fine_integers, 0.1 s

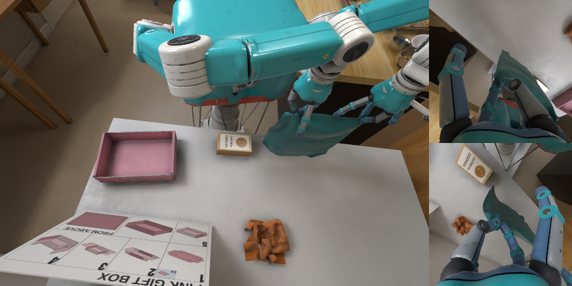R 309 115 1041, -1 0 -100, 26 96 0, 0, tips 0 -5 124, 76 0 121, 0 7 124, -75 0 122. L 355 293 1042, 0 1 -100, 97 -26 0, 0, tips 0 4 125, 75 0 122, 0 -7 128, -76 0 122. Base. Camera 620 -178 1488, -46 10 -88, 13 99 5
30945,11520,104062,-4166,-31083,4,0,0,-501,12412,7550,0,12139,0,703,12367,-7548,0,12199,35461,29319,104194,-24880,-19077,-18,0,0,361,12510,7480,0,12199,0,-688,12804,-7567,0,12213,0,0,0

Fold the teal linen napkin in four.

29864,11902,103666,-4151,-31090,6,0,0,1201,11337,7519,0,12152,0,-1448,10917,-7516,0,12214,34403,29387,103793,-24883,-19088,-29,0,0,-1470,11347,7540,0,12237,0,2299,11008,-7644,0,12164,2,0,-1
